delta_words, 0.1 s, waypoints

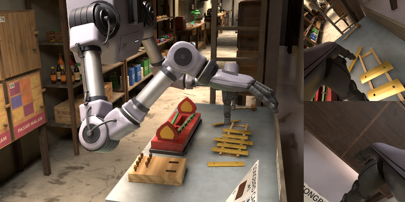R 237 289 833, 34 93 -10, 92 -35 -15, 96, tips 15 -12 123, 26 105 124, 5 106 125, -16 106 122, -40 102 103. L 406 546 1718, 0 100 -1, -26 -1 -97, 69, tips 15 11 123, 26 -102 126, 5 -44 75, -11 -40 66, -27 -38 59. Base. Camera 728, -1 29 96, 100 3 0

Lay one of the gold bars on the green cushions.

R near 1 tipaway 0 L right 5 down 63 near 22 cw 1 close 22t500481501i499510500m500500501r500499500l500500500 B501500500
